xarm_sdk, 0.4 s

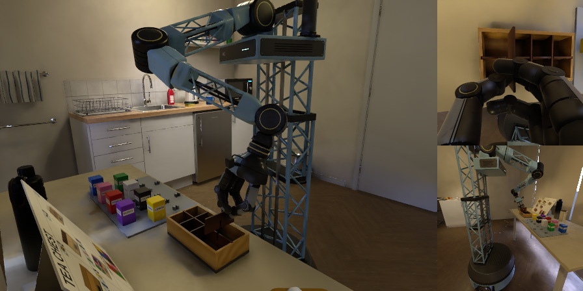R 379 457 115, 43 -4 -90, 27 -95 17, 0, tips 0 -7 173, 30 -15 154, 0 15 177, -30 -23 134. Base. Camera 648 1061 481, -35 -90 -25, -93 37 -2
arm.set_servo_cartesian([378.6, 456.7, 115.3, 169.5, -23.6, 19.8])
arm.set_gripper_position(0)
arm.move_thumb(0.0, -6.5, 173.4)
arm.move_index(30.3, -14.9, 153.9)
arm.move_middle(0.0, 15.3, 177.3)
arm.move_ring(-30.3, -23.4, 134.3)
base.move(0.0, 0.0, 0.0)

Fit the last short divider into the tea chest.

arm.set_servo_cartesian([386.5, 460.1, 110.5, 168.9, -24.2, 19.7])
arm.move_thumb(0.0, 1.9, 169.5)
arm.move_index(30.3, -14.7, 154.4)
arm.move_middle(0.0, 4.2, 173.1)
arm.move_ring(-30.3, -23.3, 134.5)
base.move(0.2, 0.0, 0.0)
